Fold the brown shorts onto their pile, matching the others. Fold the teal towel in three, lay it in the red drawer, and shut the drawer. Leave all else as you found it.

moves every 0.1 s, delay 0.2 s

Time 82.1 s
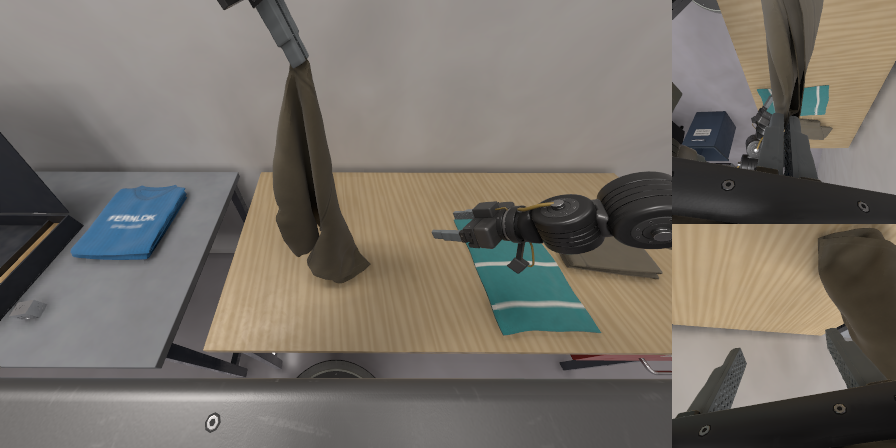C552 R566608331454570554424501435080e653554265 L485526340545589492533492594003e414481295 E500552

L496499498504512505500
L496499498504512505500
L496499498503512504500
L496499498503512504500
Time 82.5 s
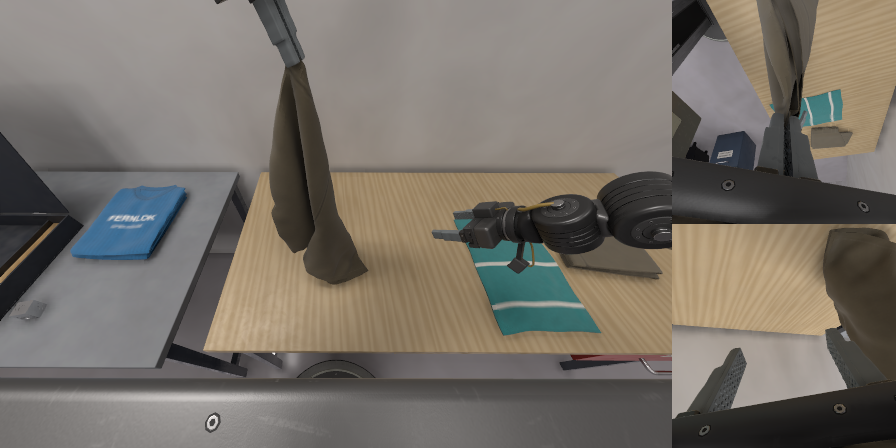C552 R566608331454570554424501435080e653554265 L484526339536593490550489586003e422476291 E500552

L496499498504512505500
L496499498504511505500
L496499497504512505500
L496499497504512505500
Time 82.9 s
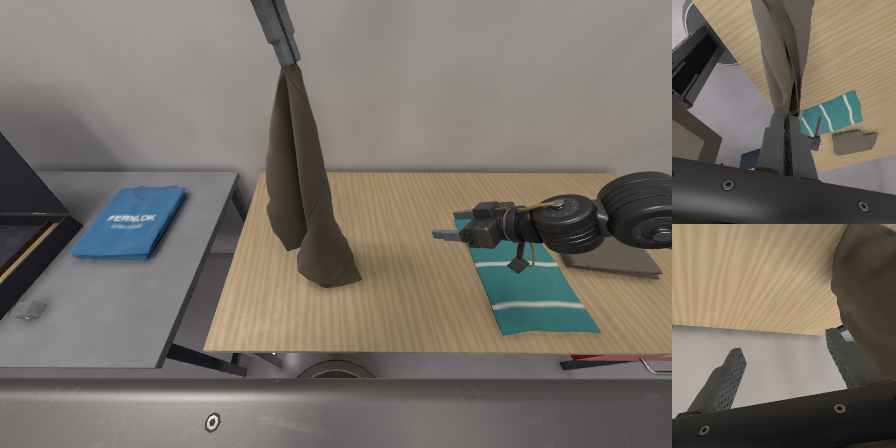C552 R566608331454570554424501435080e653554265 L482526339528595489565489575003e429472287 E500552

L496499498504512504500
L496499499504512504500
L496499499504512504500
L496499498504512505500
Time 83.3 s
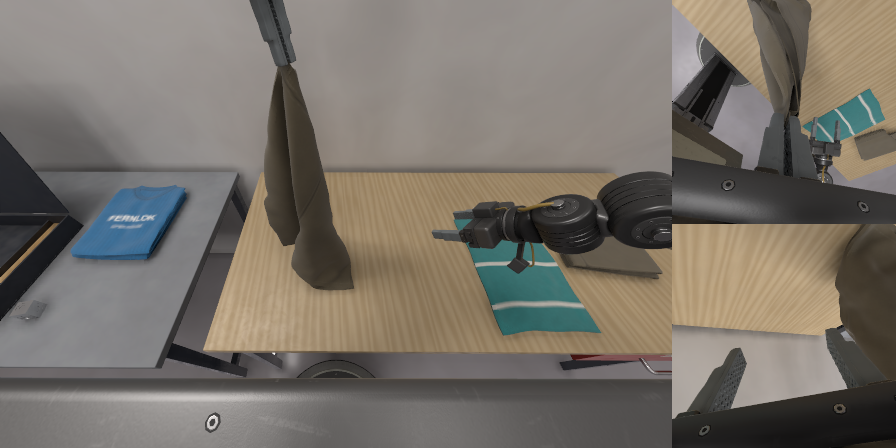C552 R566608331454570554424501435080e653554265 L480526338520597490579490561003e434469283 E500552

L496498498504512505500
L497498498503512505500
L497498499503511505500
L496499499504511504500
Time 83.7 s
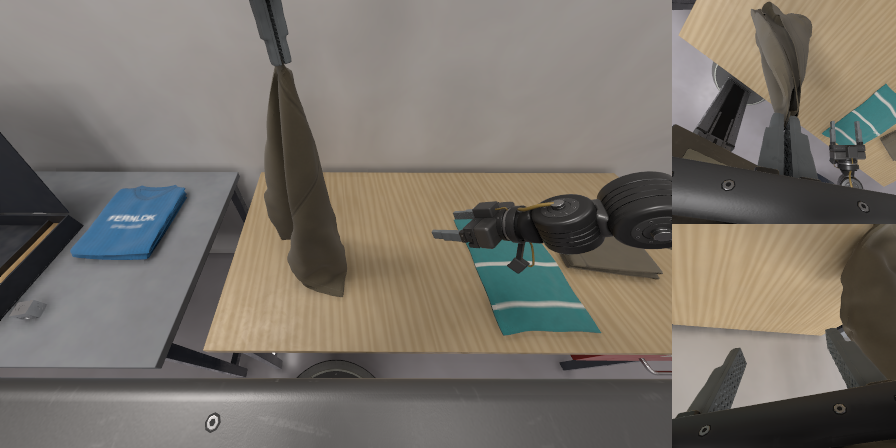C552 R566608331454570554424501435080e653554265 L479525337511599493589493545003e440467278 E500552

L496499499504512504500
L495499499504512505500
L496498499504512505500
L497498498504511504500e506498495
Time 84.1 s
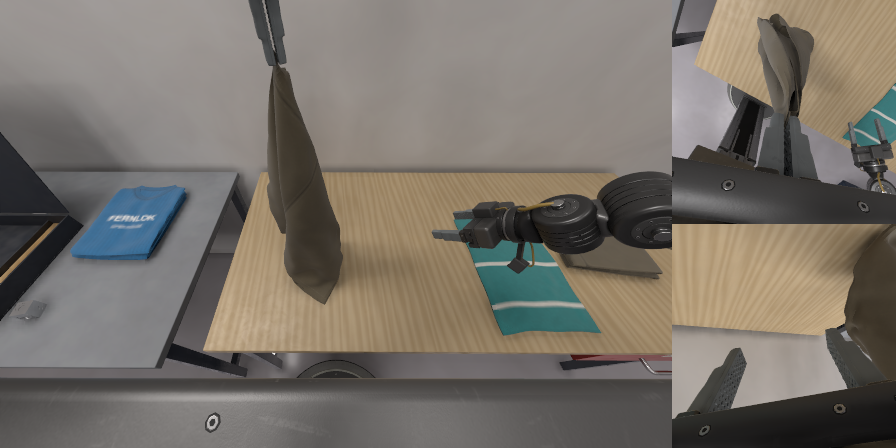C552 R566608331454570554424501435080e653554265 L477525337504600497596497529003e444465274 E500552

L499499499502507503500
L499499500
hold
hold
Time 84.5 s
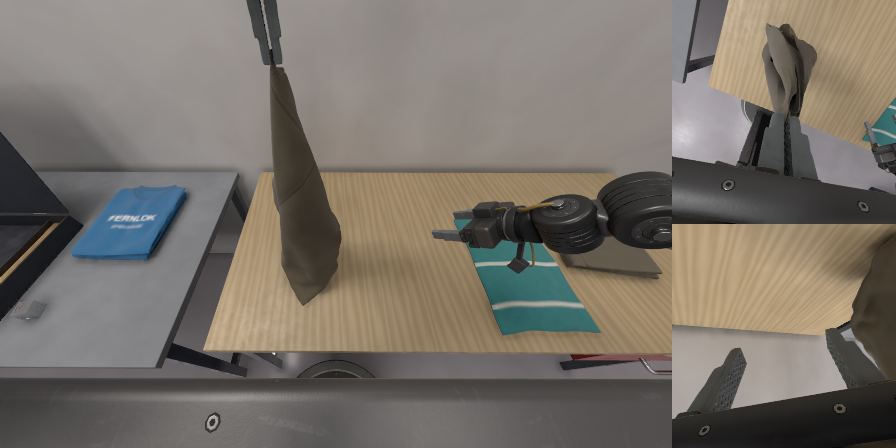C552 R566608331454570554424501435080e652554265 L477525337499600500598501518003e446465273 E500552

hold
hold
L499499500
L498500501
